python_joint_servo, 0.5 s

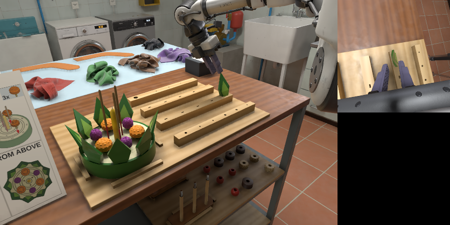R joints 57 106 -106 86 -85 102 -69, 723 -248 976, -30 -38 -87, -95 1 32, 23. Torso joints 678. Base. Camera 153 367 1273, 71 -50 -50, -59 -81 -3
arm.servo_j([1.003, 1.853, -1.851, 1.499, -1.488, 1.777, -1.203])
arm.gripper.move(0.023)
torso.move(0.678)
base.move(0.000, 0.000, 0.000)

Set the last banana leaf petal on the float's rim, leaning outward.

arm.servo_j([1.036, 1.828, -1.870, 1.535, -1.519, 1.732, -1.208])
